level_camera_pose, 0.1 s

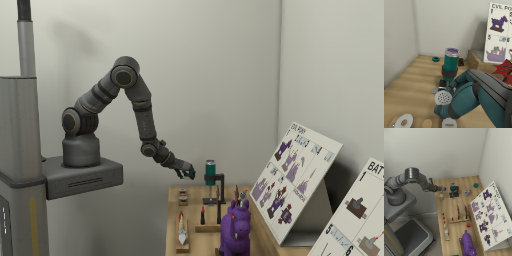R -19 438 1556, 19 80 57, 95 0 -31, 20, tips 13 15 104, 12 60 105, 6 36 59. Base. Camera 540, 0 15 99, 100 0 0
R495609639519580557595500469020t500500500i500500500m500500500 B500500500

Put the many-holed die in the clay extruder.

R502596634528580553588500453006t500504499i500496499m500500501
